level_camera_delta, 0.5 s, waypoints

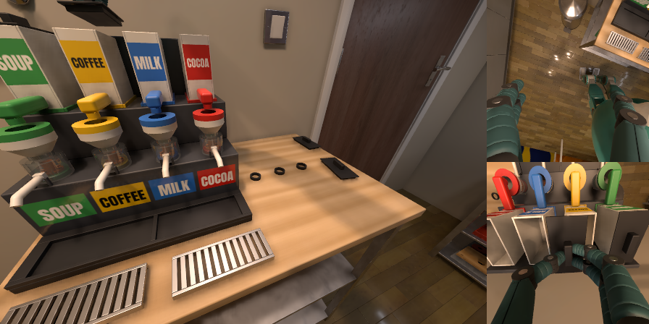R -255 -95 375, -5 99 16, -94 0 -35, 7, tips 0 -11 145, 12 13 146, -12 12 147. L -364 -76 -174, 0 100 0, 79 0 61, 126, tips 0 75 145, 12 -74 147, -12 -74 147. Base. Head -38 31. Camera 285, 0 52 85, 100 0 0

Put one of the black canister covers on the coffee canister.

R477504493501500500493t500517493i500488495m500486495 L500500500500500500500 B500500500
